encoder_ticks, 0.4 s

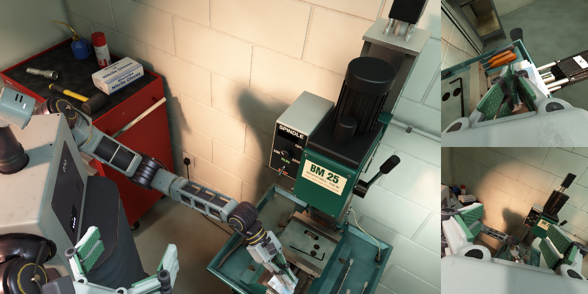R joints 28 59 43 123 -49 86 -9, 321 -330 1510, 42 89 -16, 91 -41 6, 112. L joints 37 2 -45 76 -145 49 -10, 682 -169 931, 49 -63 -60, -78 -62 1, 4. Torso joints 418. Camera 402 -612 1992, 11 69 -71, 99 -16 1
2368,2717,2543,3445,1496,3032,1948,112,2466,2066,1534,2910,398,2603,1936,4,418

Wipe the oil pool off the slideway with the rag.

2368,2717,2540,3443,1495,3032,1946,112,2462,2065,1531,2897,400,2590,1930,4,418
